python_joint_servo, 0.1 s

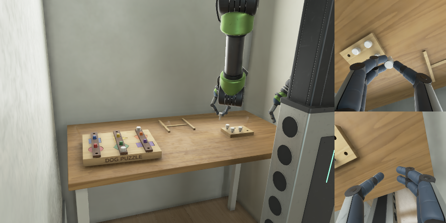R joints 24 -13 116 42 -105 93, 374 -276 103, 0 0 -100, -29 -96 0, 27, tips 0 -22 145, 12 21 146, -12 22 146. L joints -36 17 85 -41 -102 -94, 515 -5 118, 0 0 -100, 52 85 0, 12, tips 0 14 144, 12 -15 146, -12 -15 146. Torso joints 716. Base. Camera -714 706 563, 90 -30 -31, -30 -95 4
right.servo_j([0.427, -0.219, 2.025, 0.726, -1.833, 1.620])
right.gripper.move(0.027)
right.move_thumb(0.000, -0.022, 0.145)
right.move_index(0.012, 0.021, 0.146)
right.move_middle(-0.012, 0.022, 0.146)
left.servo_j([-0.625, 0.293, 1.481, -0.712, -1.772, -1.638])
left.gripper.move(0.012)
left.move_thumb(0.000, 0.014, 0.144)
left.move_index(0.012, -0.015, 0.146)
left.move_middle(-0.012, -0.015, 0.146)
torso.move(0.716)
base.move(0.000, 0.000, 0.000)

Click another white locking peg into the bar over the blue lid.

right.move_index(0.012, 0.022, 0.146)
left.servo_j([-0.498, 0.203, 1.617, -0.713, -1.735, -1.764])
left.gripper.move(0.001)
left.move_thumb(0.000, -0.001, 0.138)
left.move_index(0.012, -0.002, 0.142)
left.move_middle(-0.012, -0.002, 0.142)
